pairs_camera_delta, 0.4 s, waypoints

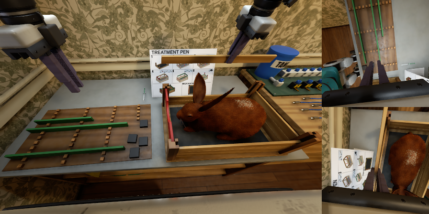R 308 -216 483, -3 50 87, 5 87 -50, 9. L -272 -67 343, 0 64 77, -6 -77 64, 15. Base. Head -3 50. Camera 1340, 0 -64 -77

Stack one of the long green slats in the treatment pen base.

R: position x=+30 y=+65 z=+83 rotation rx=+0.7 ry=+0.1 rz=+0.0 grip=-9 | L: position x=-100 y=+98 z=+35 rotation rx=-0.3 ry=-0.2 rz=+0.1 | base forward=+0 left=+0 turn_left=+0.0 | head pan=+0.1 tilt=-0.1
